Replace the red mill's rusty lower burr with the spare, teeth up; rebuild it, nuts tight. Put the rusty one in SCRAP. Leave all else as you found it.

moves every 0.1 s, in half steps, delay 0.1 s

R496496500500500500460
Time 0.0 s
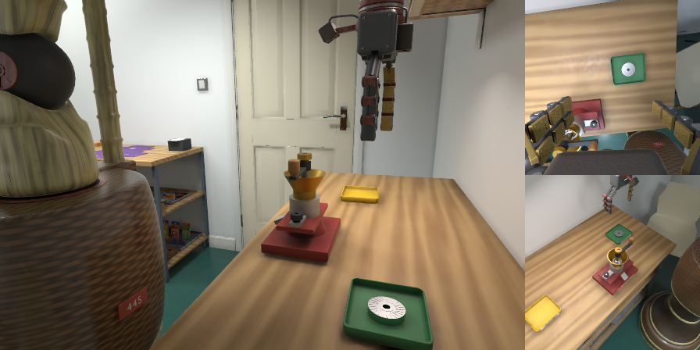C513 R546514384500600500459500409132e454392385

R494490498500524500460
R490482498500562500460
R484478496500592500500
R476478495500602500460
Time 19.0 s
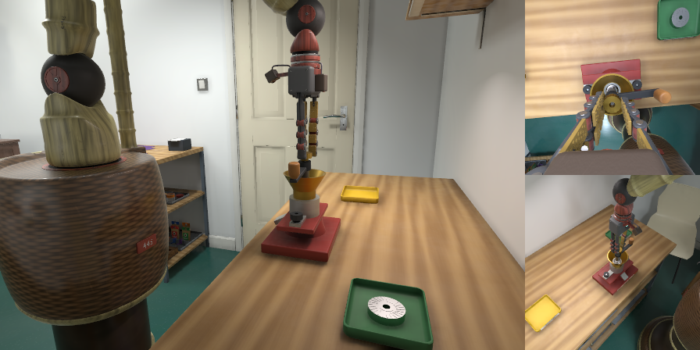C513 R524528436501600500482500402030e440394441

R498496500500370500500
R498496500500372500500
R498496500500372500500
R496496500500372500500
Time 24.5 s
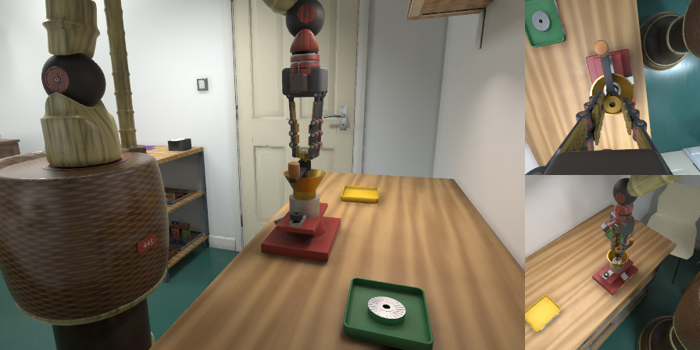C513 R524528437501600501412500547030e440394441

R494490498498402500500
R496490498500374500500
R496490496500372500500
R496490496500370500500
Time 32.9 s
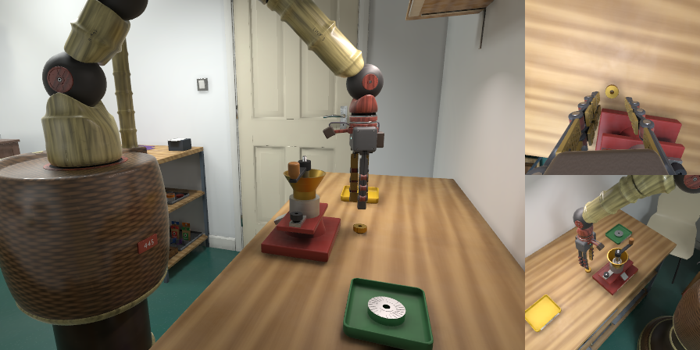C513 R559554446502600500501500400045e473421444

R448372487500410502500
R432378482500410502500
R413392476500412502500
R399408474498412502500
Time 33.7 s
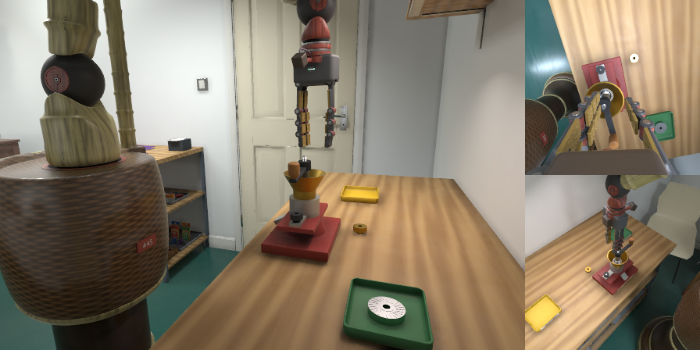C513 R527522438502600501590498457045e439393441

R472518493500480502500
R488518498500492502500
hold
hold
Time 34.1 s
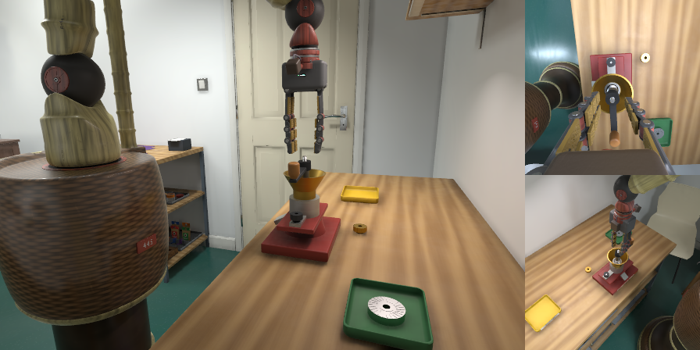C513 R524525437501600501594499466045e438393441

R496496498
R496496498
hold
R498506500
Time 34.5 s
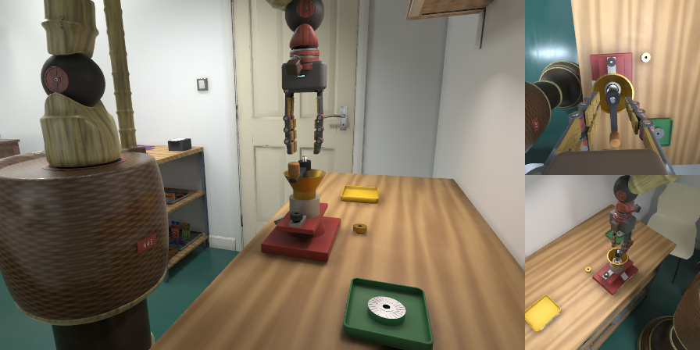C513 R523525437501600501594499466045e438393441

R498524498
R498536498
R498538498498502500500
R498528500498502500474
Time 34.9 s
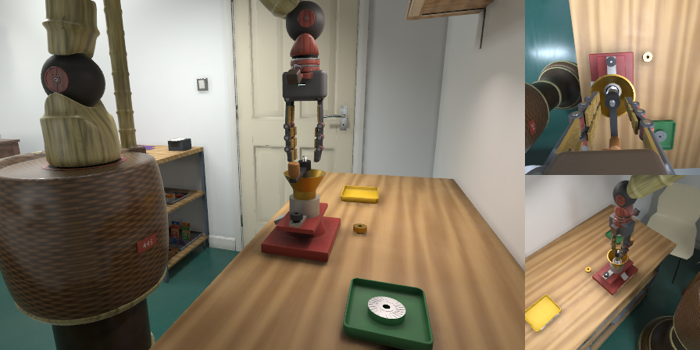C513 R524532437501600500594499465045e442396441

R496514500
R496502498
hold
hold
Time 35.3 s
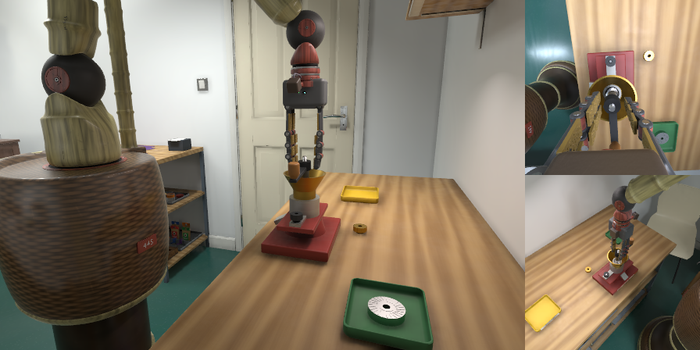C513 R524534436501600500594499465036e443397441

hold
hold
hold
hold
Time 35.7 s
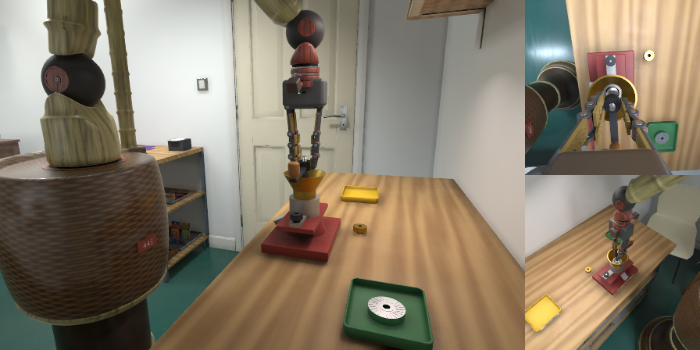C513 R524534436501600500594499465028e443397441

R498494500
R498486500
R498464500
R498440500
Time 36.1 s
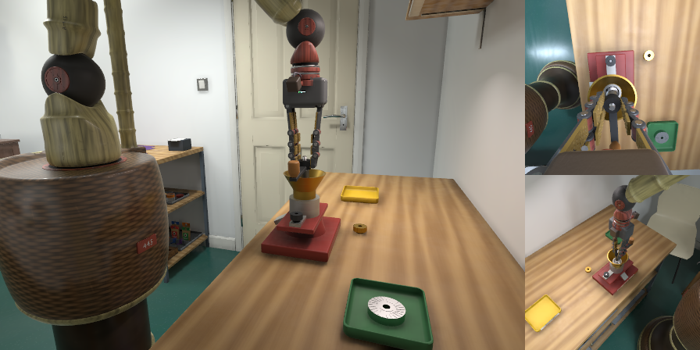C513 R524532436500600500594499465028e442396441

R496430500
R500436498
R514456492
R536478485
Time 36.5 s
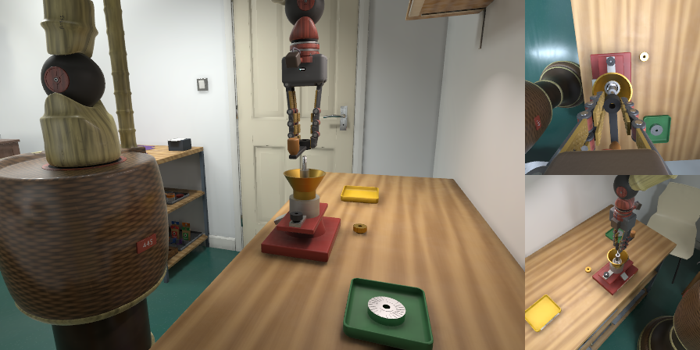C513 R525520436501600500594499465028e437392441

R567508473
R589534466
R597564462
R593584464
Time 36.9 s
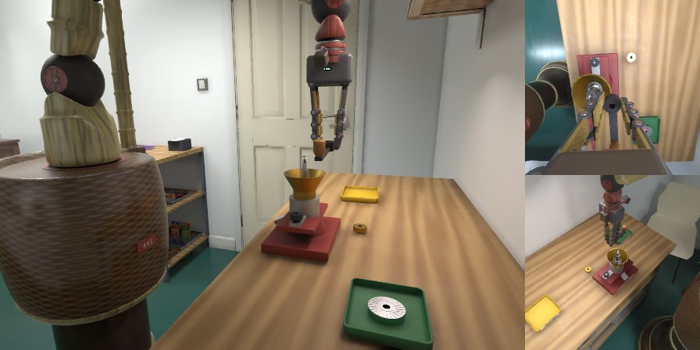C513 R541526430499600500594501465028e453401438

R577600470
R563610473500498496500
R544620479
R532622485
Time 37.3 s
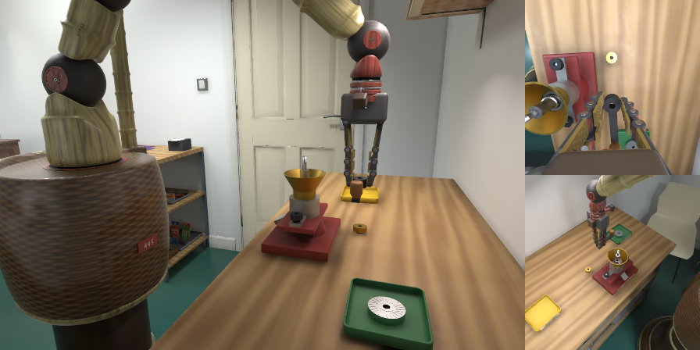C513 R556548425499600500594501466028e470418434

R520612492
R510594496
R502570498
R498548498
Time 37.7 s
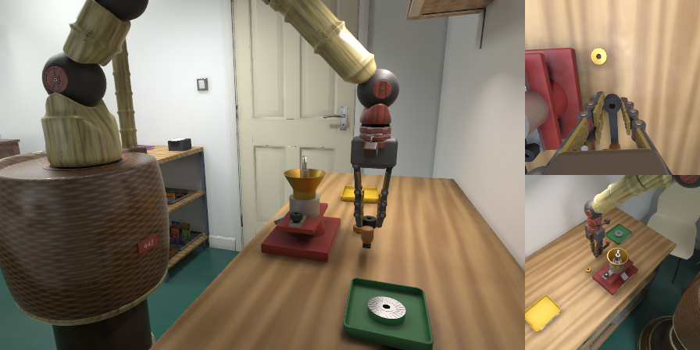C513 R559570424500600500594500466028e479431433

R498522498
hold
hold
hold
R496512502
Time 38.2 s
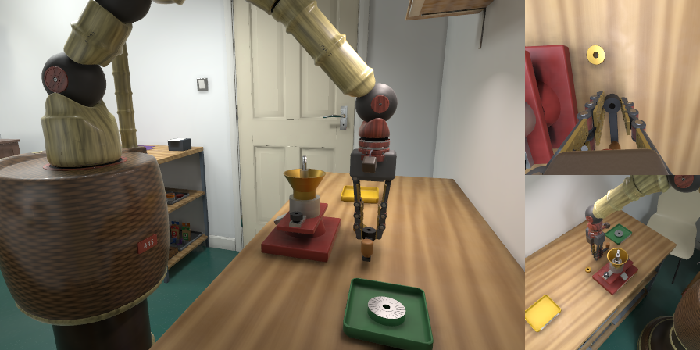C513 R559572424501600500594499466028e480433433

R496526502
R496532502
R498520500500500500517
R498508500
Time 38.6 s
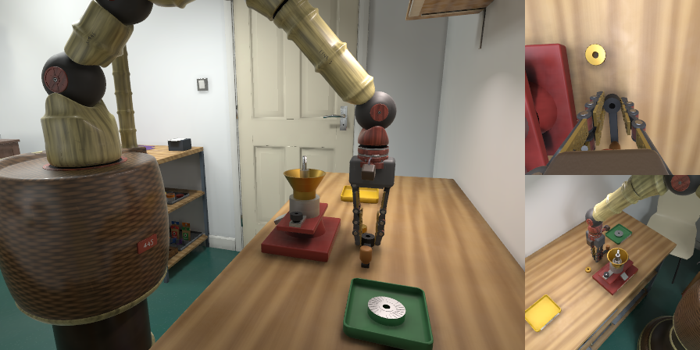C513 R559578424500600500594500466028e482436433

hold
hold
hold
hold
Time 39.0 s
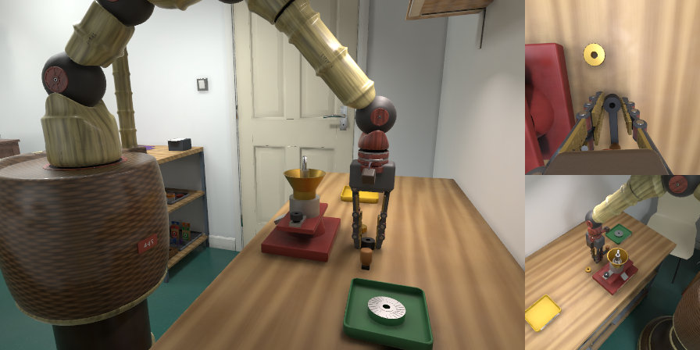C513 R559578424500600500594500466037e482437433

hold
hold
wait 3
R496488498
R496462498
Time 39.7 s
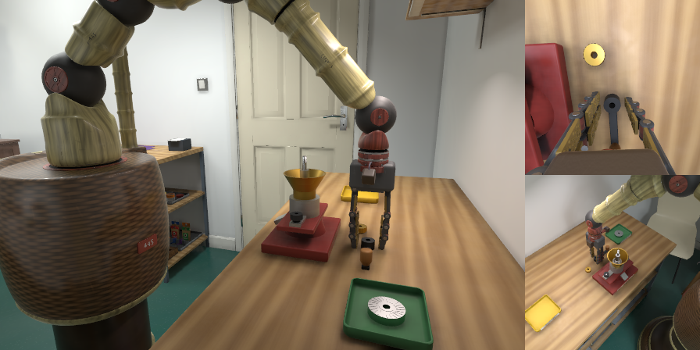C513 R559578424500600500594500466045e482436433

R498432500500506498491
R494398502500534500500
R486376504500566500500
R480362506500584500500
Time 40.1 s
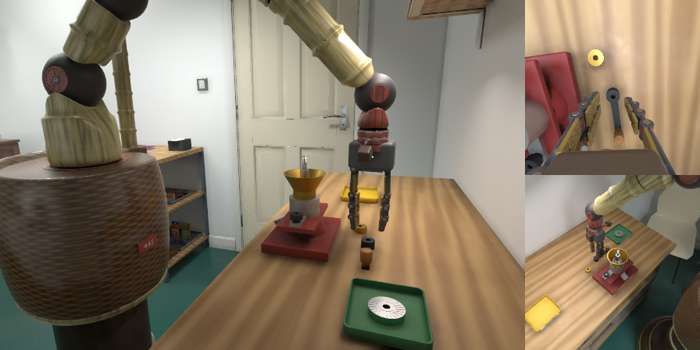C513 R558560424501600500584499446044e475425434

R466364511500588502500
R450370517502588502500
R433380523502590502500
R413394528500590502500
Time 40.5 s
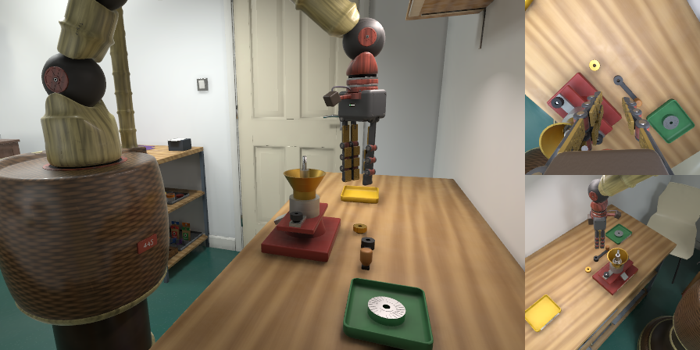C513 R549535428502600500537499407036e460407436

R401412534500588502500
R395438536502580502500
R403466534502570502500
R425494524502554504500
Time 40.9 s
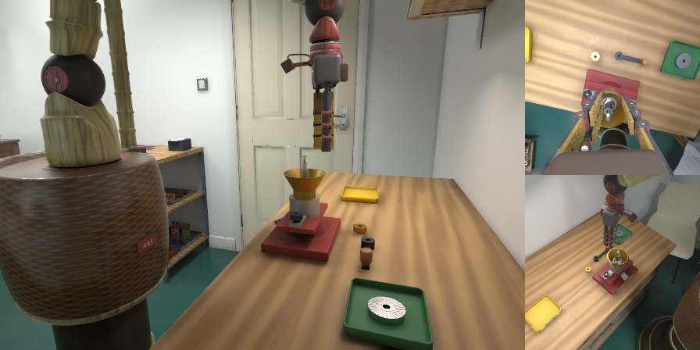C513 R530522435502600500482500402036e441394440

R452512515502538504500
R476532507
R488542502500506502500
R496534500
